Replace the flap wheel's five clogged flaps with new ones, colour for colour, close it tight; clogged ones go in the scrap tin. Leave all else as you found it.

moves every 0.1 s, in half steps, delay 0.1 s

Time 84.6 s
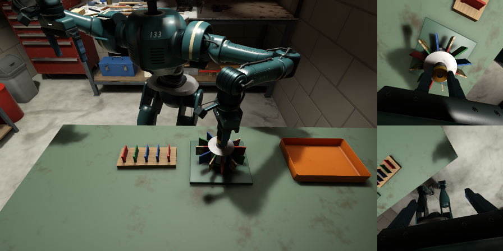C542 R396574422500600500409499541110e344543471 L528619362500600499473501596033e583577412

L501494502501384502500
L501494502503384500500
L501494502503384500500
L500494503501384502500
L500494503501386502500
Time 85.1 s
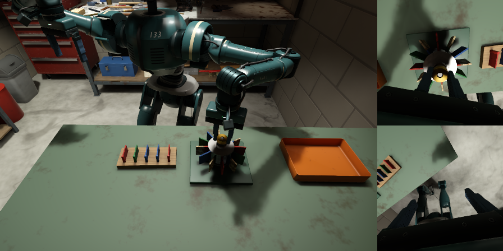C542 R396574422500600500409499541110e344543471 L528619362500600499403500524033e583577412

L500494503501386502500
L500494503501384502500
L498494501501384502500
L498494501501386502500
L498494501501386502500
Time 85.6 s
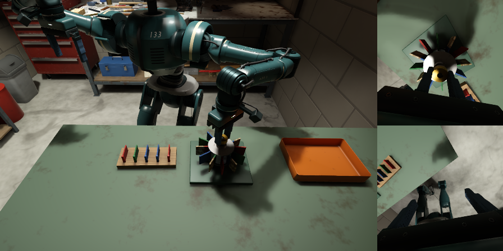C542 R396574422500600500409499541110e344543471 L528619362500600500431499427033e583577412

L498494501501384502500
L498494501501384502500
L498494501501392502500
L498494501501432502500
L498494501500474500500
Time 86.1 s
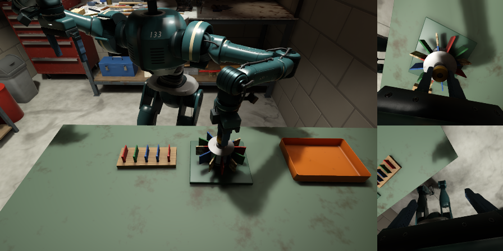C542 R396574422500600500409499541110e344543471 L528619362500600500524500403033e583577412

hold
hold
L498494501501500502511
hold
hold
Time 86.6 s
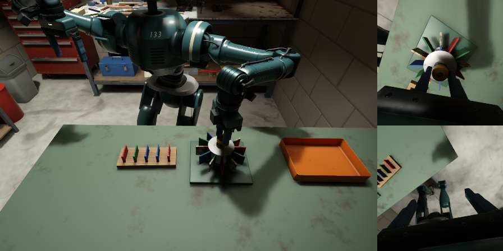C542 R396574422500600500409500541110e344543471 L528618362499600500529500404042e583577412

L500502500
L500502500500508500500
L500500500500548500500
L500500500500590500500
L500502500500610500500
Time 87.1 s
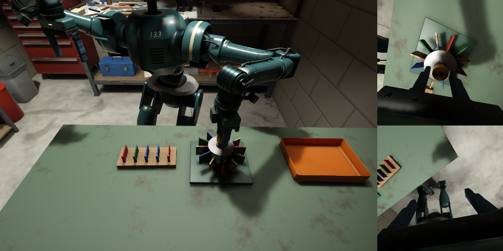C542 R396574422500600500409500541110e344543471 L528618362499600500506500400044e583577412

L500502500500614500500
L500500500498616501500
L500500500498616501500
L501500502500614500500
L500500500500614500500
